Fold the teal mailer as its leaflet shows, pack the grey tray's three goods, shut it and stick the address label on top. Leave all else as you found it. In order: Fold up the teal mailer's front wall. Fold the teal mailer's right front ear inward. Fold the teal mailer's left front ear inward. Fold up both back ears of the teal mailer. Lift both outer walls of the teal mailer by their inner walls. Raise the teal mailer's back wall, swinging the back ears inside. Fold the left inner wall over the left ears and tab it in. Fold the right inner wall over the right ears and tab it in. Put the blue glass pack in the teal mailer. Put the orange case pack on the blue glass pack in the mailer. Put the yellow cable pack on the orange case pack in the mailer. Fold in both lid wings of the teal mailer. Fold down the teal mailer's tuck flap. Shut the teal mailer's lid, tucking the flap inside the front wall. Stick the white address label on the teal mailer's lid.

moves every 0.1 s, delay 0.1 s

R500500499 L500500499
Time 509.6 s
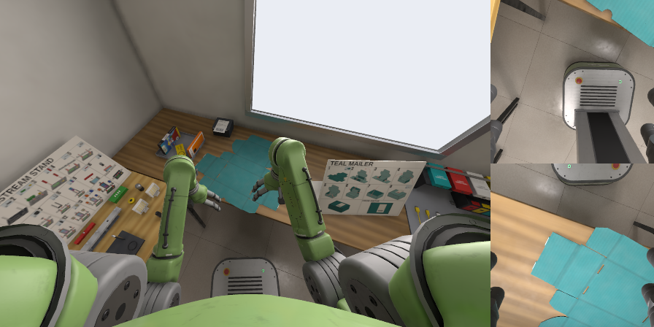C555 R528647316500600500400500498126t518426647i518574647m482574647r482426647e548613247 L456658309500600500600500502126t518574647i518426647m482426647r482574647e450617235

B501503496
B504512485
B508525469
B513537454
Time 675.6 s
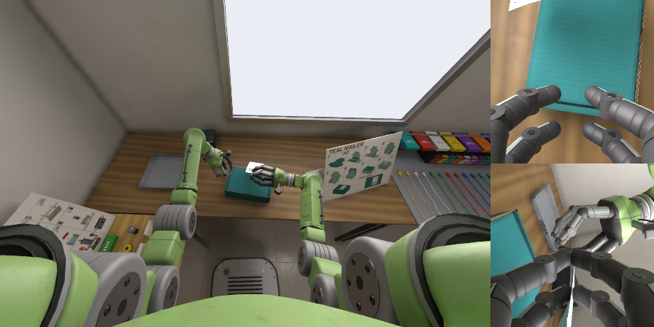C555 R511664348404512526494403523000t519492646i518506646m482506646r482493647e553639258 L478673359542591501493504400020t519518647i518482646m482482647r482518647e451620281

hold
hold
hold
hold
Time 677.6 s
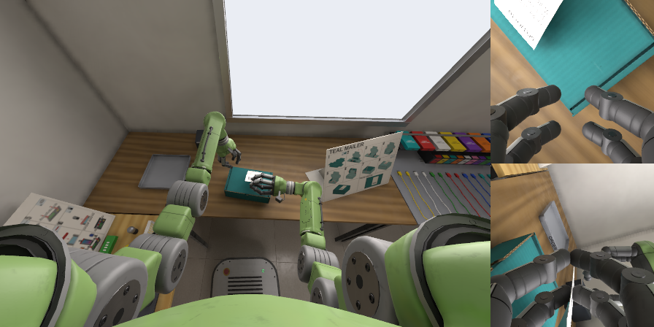C555 R510669339403510521497405530000t519492646i518505646m482506646r482493646e552640255 L484669370520598494419513444020t519518647i518482646m482482647r482518647e459613297

R500505498499499500500 L508495509507527506500
R500505499499499500500 L509496508507527506500
R499505500498500500500 L511497508507527506500
R499505499 L515499506507527506500
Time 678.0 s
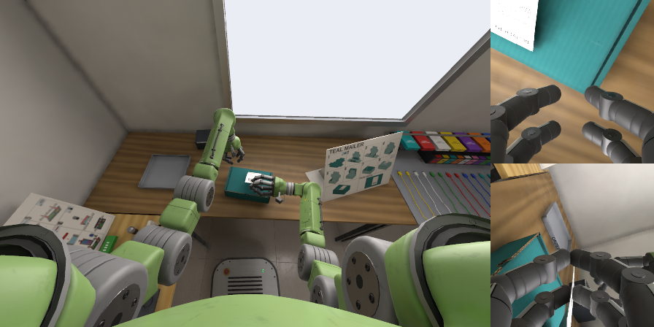C555 R510671339402510520497405532000t519492646i518505646m482506646r482493646e552640256 L487667374509600498402509480020t519518647i518482646m482482647r482518647e463612300

R500505499499500500500 L520501504507526506500
R500504500499500500500 L531508496506521505500
R500504500499500500500 L542515488504515504500
R500505500499500500500 L549522481501508502500
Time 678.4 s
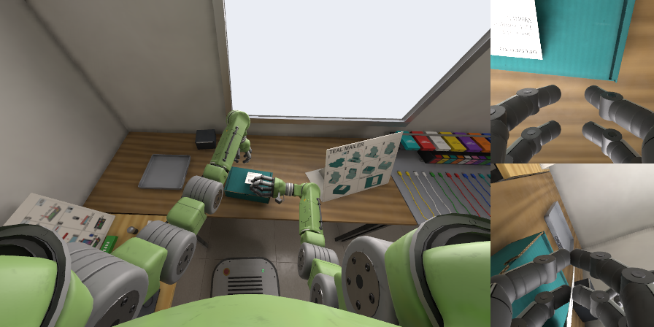C555 R510673339402510520497406534000t519492646i518505646m482506646r482493646e553640256 L496669375503600504401502511020t519518647i518482646m482482647r482518647e470613299

R500505500499500500500 L549522479
R499503499499500500500 L532515484
L512506493
Ri500497498
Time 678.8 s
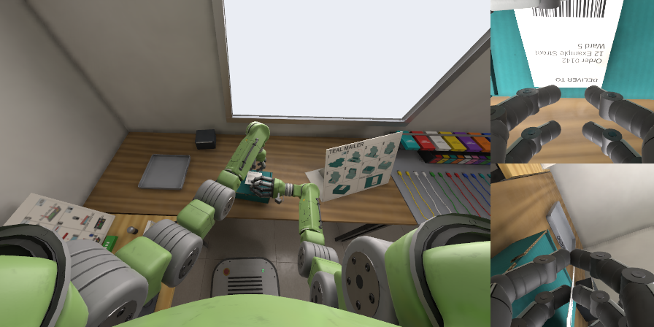C555 R510675339402510520498407535000t519492646i518505646m482506646r482493646e552640257 L513677368501600505402500518020t519518647i518482646m482482647r482518647e478615296

R499499500500500500500 L498499499500500500500
hold
hold
R500500500 L499506495
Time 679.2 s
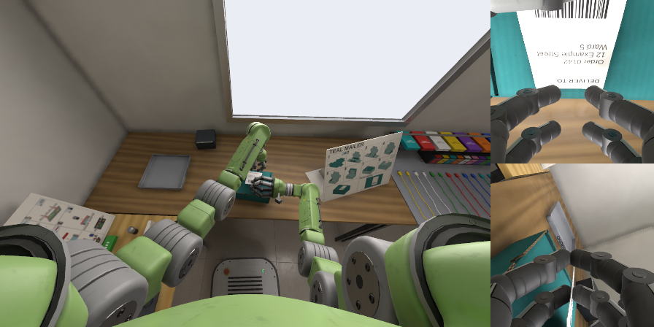C555 R510675339402510520498407536000t519492646i518505646m482506646r482493646e553640258 L514677368501600505402500518020t519518647i518482646m482482647r482518647e478615296

R500500502 L498512492
R500500503 L497515492
R500500504 L498513495
R500501503 L498513496
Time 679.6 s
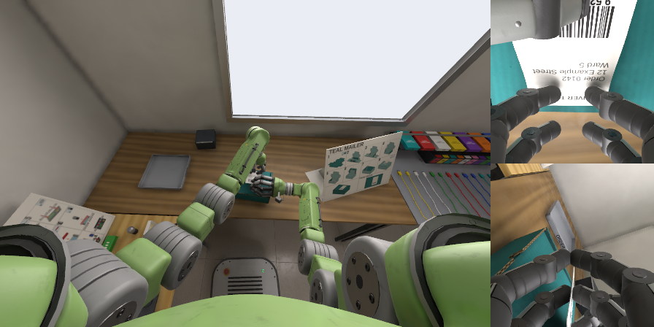C555 R511676341402510520498407536000t519492646i518505646m482506646r482493646e553640259 L513682366500600505402499518020t519518647i518482646m482482647r482518647e477617294

R500501503 L499511498
L499507499
hold
R499500501 Li500499501
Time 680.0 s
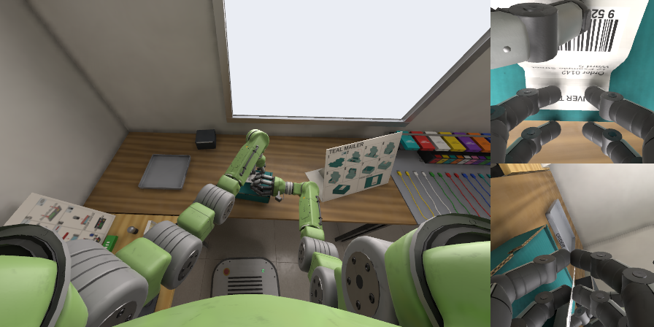C555 R511676342402510520498407536000t519492646i518505646m482506646r482493646e554640261 L513685366500600505402499518020t519518646i518482646m482482647r482518647e478618295

R499500501i500496499 Lt499500500
L499506498500500499500
hold
Lt499500501
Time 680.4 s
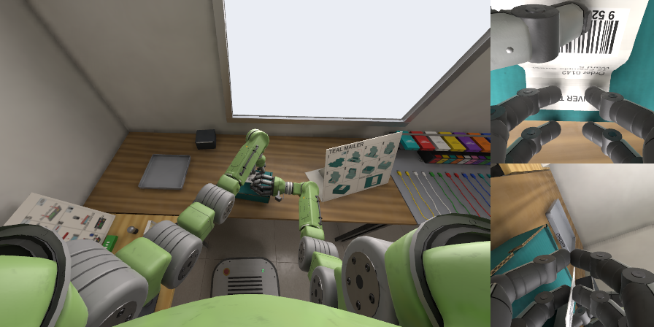C555 R511676343402510520498407536000t519492646i518505646m482506646r482493646e554640262 L513685366501600505402500518019t518518646i518483646m482482647r482518647e478618295

R499500501 Li500498502
hold
hold
Lt500501501
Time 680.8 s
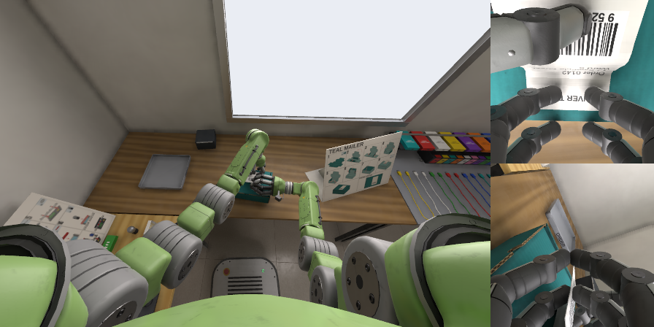C555 R511676343402510520498407536000t519492646i518505646m482506646r482493646e554640262 L513685366501600505402500518019t518518646i518483646m482482647r482518647e478618295

hold
R499499500t500501500i500498499m500498499r500502499 Li500497502
R499497500t500494500i500506500m500506500r500495500
R498496498t500487500i500515500m500515500r500486500
R498495494t500486501i500517501m500517501r500484501 Li500496502
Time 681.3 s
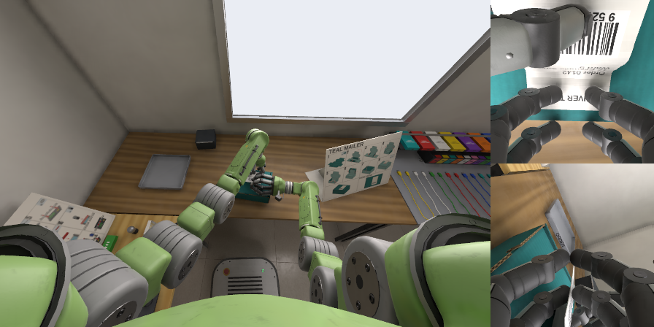C555 R511676343402510520498407536000t519491646i518506646m482507646r482492646e554640262 L513684366501600505402500518019t518518647i518483647m482482647r482518647e478617295

R497495489r500486501
R497495483r500490500
R497495476i500502500m500502500r500497500 Li500495502
R498496471500500500500r500501500
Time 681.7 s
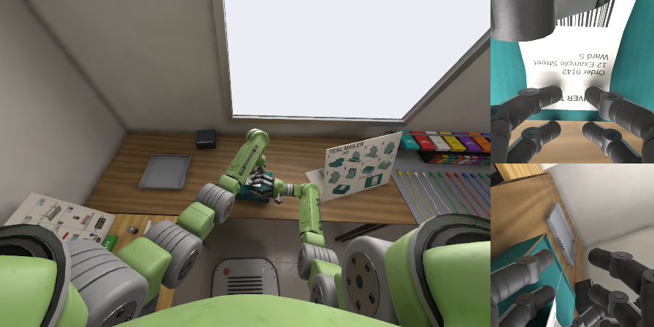C555 R510674339402510520498407536029t519477647i518522647m482523647r482475647e552641257 L513684366501600505402500518019t518518647i518483647m482482647r482518647e478617295

R509496472502500499500 L499502498i500495501
R526496478504500497500r500502500 L499495498
R540495484505500496500 L498487493i500495501e497506493
R545496485505500496500 L497482485i500499500e495512487
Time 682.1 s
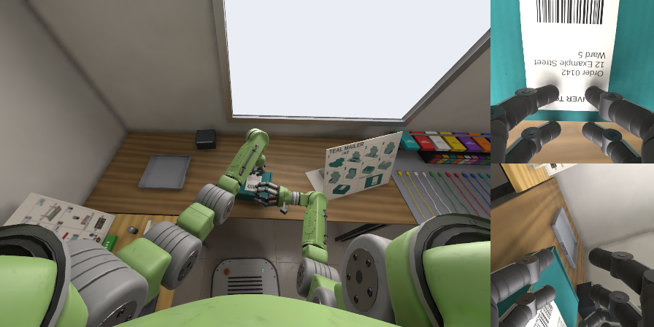C555 R516672327403513521495406533030t519477647i518523647m482523647r482476647e550640246 L513683365501600505402500518023t518518647i518479647m482482647r482518647e477618294

R545496484505500495500e503499503 L495485471500500500500t500500499i500502499e492516477
R545496484505500495500 L492493459499500500500i500503499
R535496488505500496500 L491502459498500501500
R518499494 L493511469497500501500
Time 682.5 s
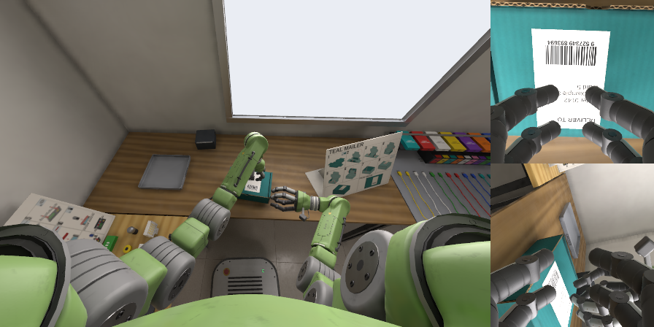C555 R535671321404517523489404526030t519477647i518523647m482523647r482477647e551640246 L511679353501600505402500518022t518518646i518481647m482482647r482518647e474624285

L496515483
L498517494498500500500
L499515499
L499510500
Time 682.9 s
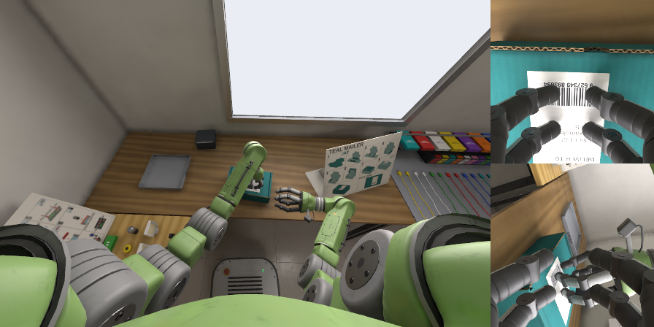C555 R537671321404518523488404525030t519477647i518523647m482523647r482477647e552640247 L510685347500600502402500518021t518519646i518481647m482482647r482518646e471628279

L498508497
L498508497
Lr500501501
Lt500499501
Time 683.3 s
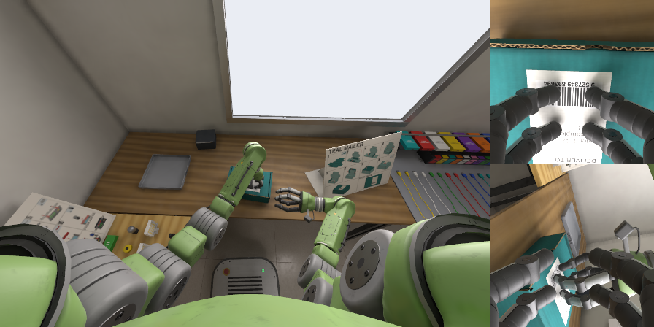C555 R538671321404518523488404525030t519477647i518523647m482523647r482477647e552640248 L510686348501600503402500518021t518519646i518482646m482483646r482518646e472628280

Lt500498499i500503499m500503499r500497499
R500496502t500495500i500505500m500505500r500495500 L497502497t500501500i500501500m500501500r500499500
R501492506t500490500i500511500m500510500r500490500 L496491497t500510501i500491501m500490501r500510501
R501488509t500485500i500516500m500515500r500485500 L487478497t500521501i500478501m500477501r500523501
R501486510t500485500i500516500m500515500r500485500 L471469497t500522500i500476500m500475500r500525500
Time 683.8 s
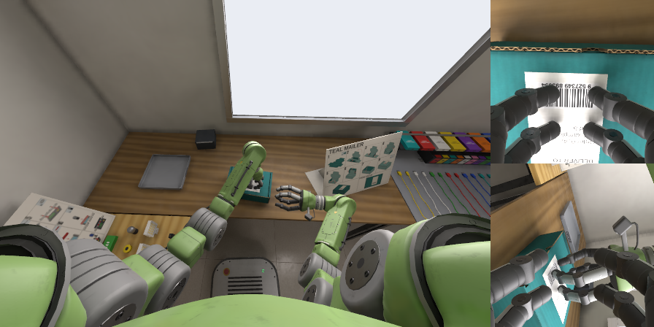C555 R538669322404518523488404525044t519469647i518530647m482530647r482470647e552639248 L509683347500600502402500519031t518524647i518478647m482479647r482522647e471628279

R500486509 L456469495r500517500
R500486509 L449470496m500492500
R501487509 L449471496i500497500
R502487510 L449472497
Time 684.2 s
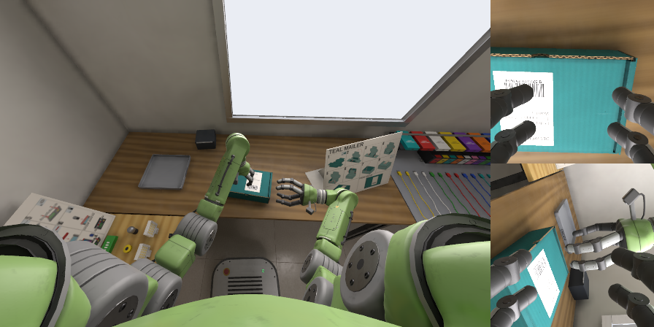C555 R539664327404518523488404525069t519457647i518542647m482542647r482458647e554639251 L492671346501600502402501518069t518543647i518458646m482458647r482542647e465627276

R502487511 L449472497
R502487510e503500505 L449471496e483480493
R501490507 L460477496
R500494503 L478488497
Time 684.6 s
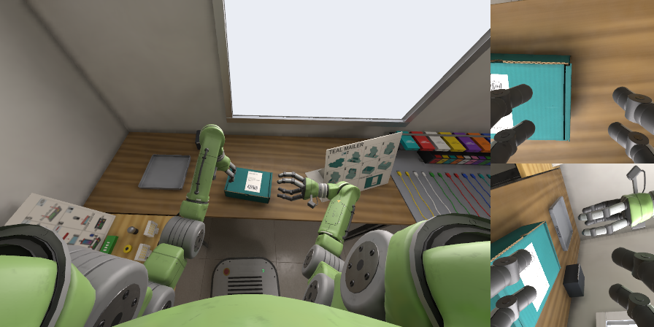C555 R539659330404518523488404525070t519457647i518543647m482542647r482458647e556638253 L474661345501600502402501518070t518543646i518457647m482457647r482543647e457623272

hold
hold
hold
R500500499
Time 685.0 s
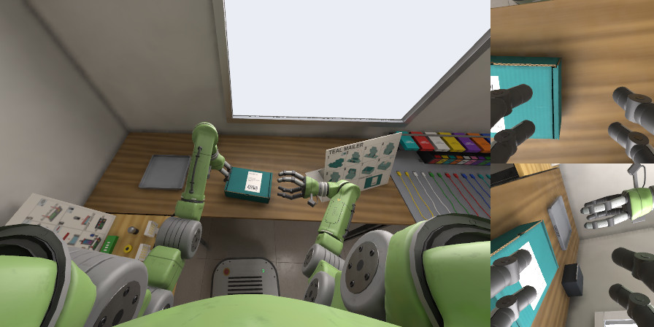C555 R540659332404518523488404525070t519457647i518543647m482542647r482458647e556639254 L469659345501600502402500518070t518543646i518457647m482457647r482543647e456621272

hold
R500500498
hold
hold
hold
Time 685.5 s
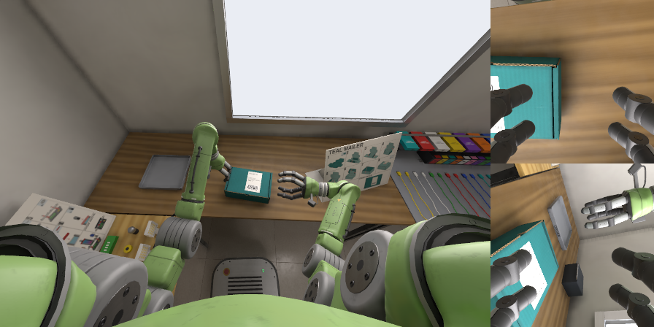C555 R540659331404518523488404525070t519457647i518543647m482542647r482458647e556639254 L469659345500600502402500518070t518543646i518457647m482457647r482543647e456621272

hold
hold
hold
hold
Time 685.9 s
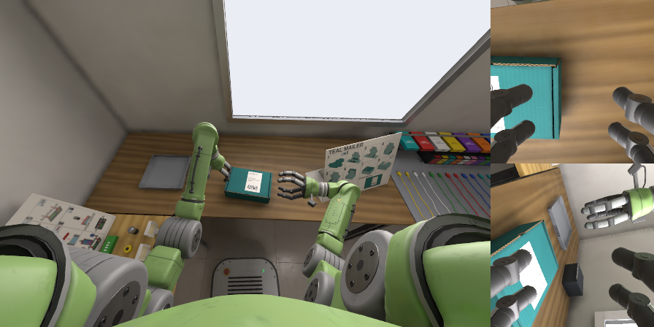C555 R540659331404518523488404525070t519457647i518543647m482542647r482458647e556639254 L469659345500600502402500518070t518543646i518457647m482457647r482543647e456621272

hold
hold
hold
hold
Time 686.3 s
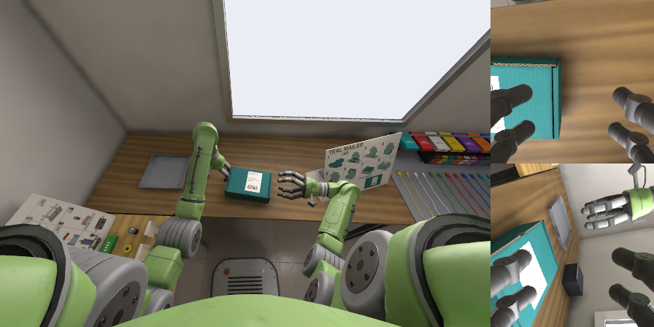C555 R540659332404518523488404525070t519457647i518543647m482542647r482458647e556639254 L469659345500600502402500518070t518543646i518457647m482457647r482543647e456621272

done
